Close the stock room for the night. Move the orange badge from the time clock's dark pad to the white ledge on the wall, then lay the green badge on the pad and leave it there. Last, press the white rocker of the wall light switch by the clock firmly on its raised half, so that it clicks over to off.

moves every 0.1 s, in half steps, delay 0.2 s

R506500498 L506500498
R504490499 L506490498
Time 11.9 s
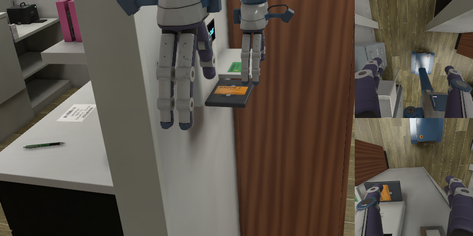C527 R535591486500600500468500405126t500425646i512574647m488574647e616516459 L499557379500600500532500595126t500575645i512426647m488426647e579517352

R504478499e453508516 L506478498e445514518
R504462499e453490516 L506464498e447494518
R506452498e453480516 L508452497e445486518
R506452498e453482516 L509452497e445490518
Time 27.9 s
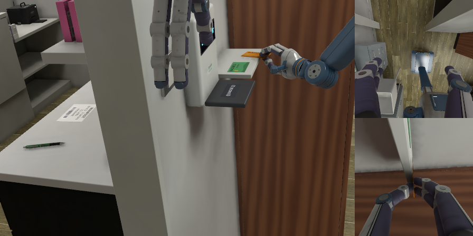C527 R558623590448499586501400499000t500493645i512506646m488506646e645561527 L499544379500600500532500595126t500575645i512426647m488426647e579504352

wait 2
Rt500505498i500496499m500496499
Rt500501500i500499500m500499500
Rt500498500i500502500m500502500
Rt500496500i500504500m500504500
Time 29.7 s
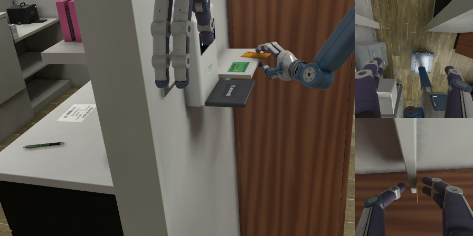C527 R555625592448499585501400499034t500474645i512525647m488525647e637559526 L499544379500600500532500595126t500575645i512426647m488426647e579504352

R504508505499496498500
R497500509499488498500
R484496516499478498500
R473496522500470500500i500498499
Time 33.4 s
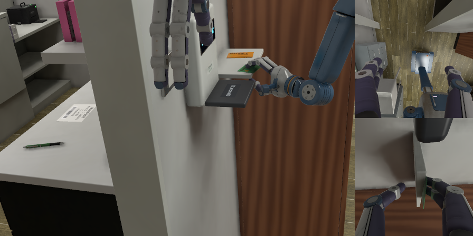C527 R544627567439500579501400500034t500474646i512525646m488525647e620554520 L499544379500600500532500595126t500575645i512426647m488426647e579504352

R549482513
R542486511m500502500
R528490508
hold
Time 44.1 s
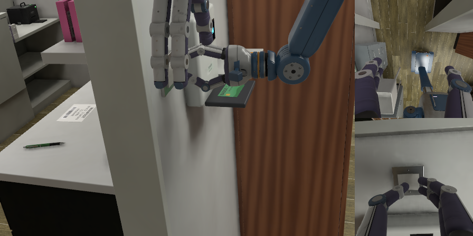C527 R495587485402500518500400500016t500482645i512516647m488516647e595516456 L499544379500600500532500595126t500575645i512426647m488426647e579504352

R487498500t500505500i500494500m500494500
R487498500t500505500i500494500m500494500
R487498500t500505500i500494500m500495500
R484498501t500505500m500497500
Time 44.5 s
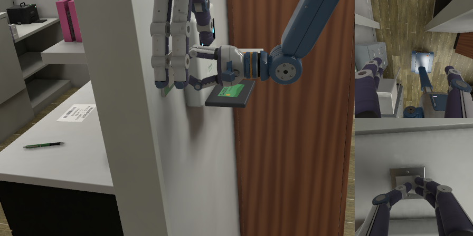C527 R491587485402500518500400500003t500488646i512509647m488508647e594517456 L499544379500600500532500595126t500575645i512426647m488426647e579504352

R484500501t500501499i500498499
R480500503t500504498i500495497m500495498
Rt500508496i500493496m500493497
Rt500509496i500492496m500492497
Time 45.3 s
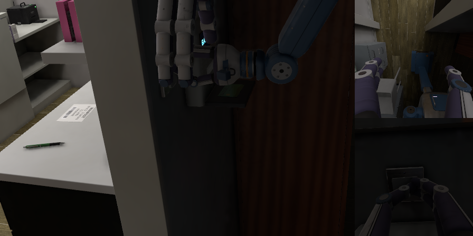C527 R489586485402499519500400500000t500496643i512502645m488503644e592519456 L500543379500600500532500595126t500575645i512426647m488426647e579504352

R544506492t500486502i500513501m500515502
R573500484t500477502i500518501m500524502
R590494480t500479502i500523501m500522501
R587494481m500514500
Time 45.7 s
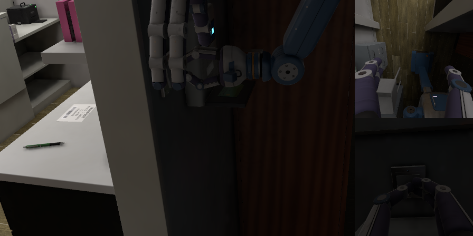C527 R494588485402501518499400500004t500488644i512508646m488509646e594517456 L498544379501600500532500595126t500575645i512426647m488426647e579504352

R567496486
R543500490
R523500494
hold
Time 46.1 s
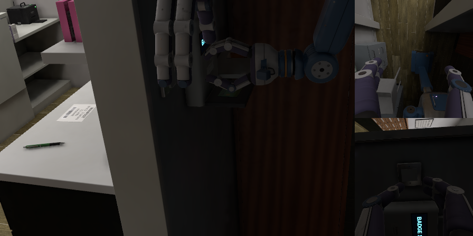C527 R510587482402500518500400500039t500471646i512527646m488527646e600512455 L500543379500600500532500595126t500575645i512426647m488426647e579504352

R508498497
hold
hold
hold
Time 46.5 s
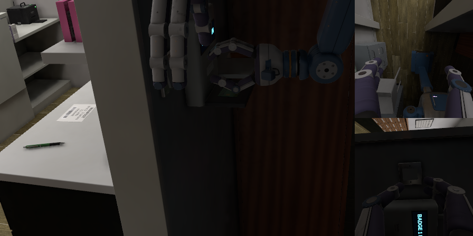C527 R512587481402500518500400500040t500471646i512528646m488528646e601511455 L499544379501600500532500595126t500575645i512426647m488426647e579504352

hold
R499500498
R499500498
hold
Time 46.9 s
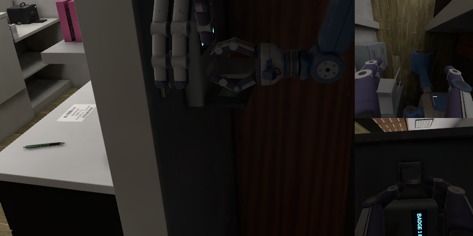C527 R512587481402500518500400500040t500471646i512528646m488528646e601511455 L499544379500600500532500595126t500575645i512426647m488426647e579504352

hold
hold
hold
hold
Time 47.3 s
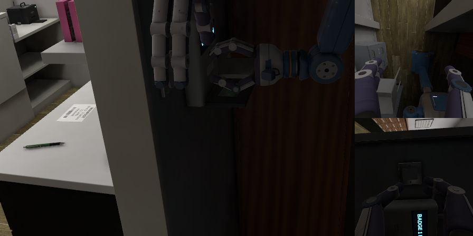C527 R512587481402500518500400500040t500471646i512528646m488528646e601511455 L499544379500600500532500595126t500575645i512426647m488426647e579504352

hold
hold
hold
hold
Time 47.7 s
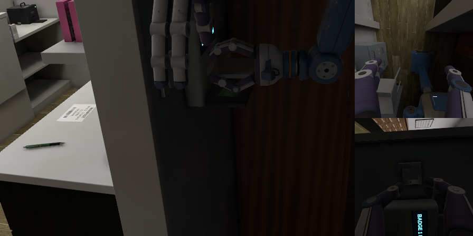C527 R512587481402500518500400500040t500471646i512528646m488528646e601511455 L499544379500600500532500595126t500575645i512426647m488426647e579504352

hold
hold
hold
hold
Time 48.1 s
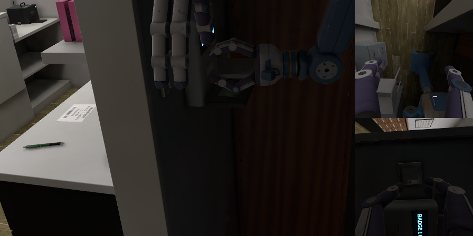C527 R512587481402500518500400500040t500471646i512528646m488528646e601511455 L499544379500600500532500595126t500575645i512426647m488426647e579504352

done
